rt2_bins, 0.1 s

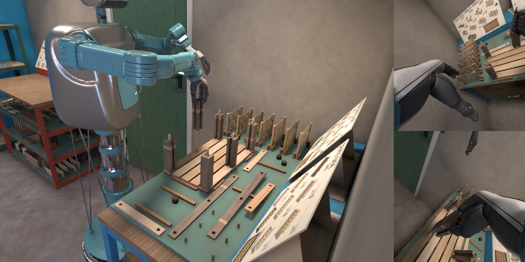R 442 -9 287, -3 -1 -100, 47 88 -2, 28, tips 15 24 124, 21 67 125, 4 67 125. L 397 265 362, 0 0 -100, -100 1 0, 96, tips 15 12 123, 21 -106 124, 4 -106 125. Base. Camera 567 -1089 655, -11 90 -43, 99 13 2

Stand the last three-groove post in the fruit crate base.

0 128 128 118 128 128 128 220 128 128 128 128 128 128 128 128 128 128 128 128 128 128 128 0 128 128 128 128 128 128 128 128 128 128 128 128
